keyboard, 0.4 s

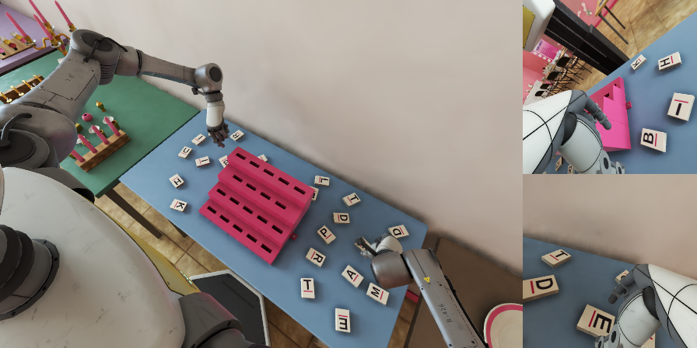R 362 814 236, -13 97 20, 83 -1 56, 35, tips 13 15 134, 16 86 135, 7 47 80, -11 43 72. L -161 701 641, 30 95 2, 14 -6 99, 36, tips 13 -15 134, 17 -86 136, 7 -47 81, -11 -43 72. Base. Camera 852, -1 83 55, 100 2 0

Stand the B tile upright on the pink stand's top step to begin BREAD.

L> a6 f41 s12 i1 e24 j6 x1
